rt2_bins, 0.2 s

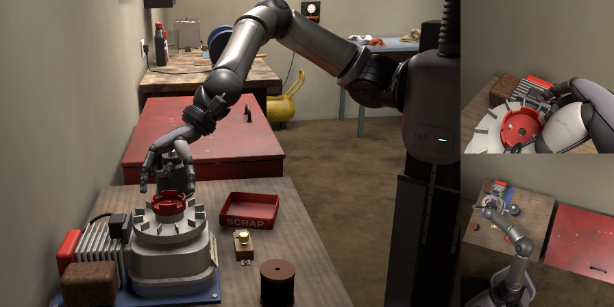R 617 -273 177, 38 33 -86, 62 -78 -3, 48, tips 13 -2 105, 13 81 105, 5 37 62, -8 34 55. Base. Camera 1072 286 502, -70 -63 -35, -66 75 -3

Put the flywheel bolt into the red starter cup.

0 118 133 145 122 135 121 155 128 137 128 128 118 128 128 128 128 128 128 128 128 128 128
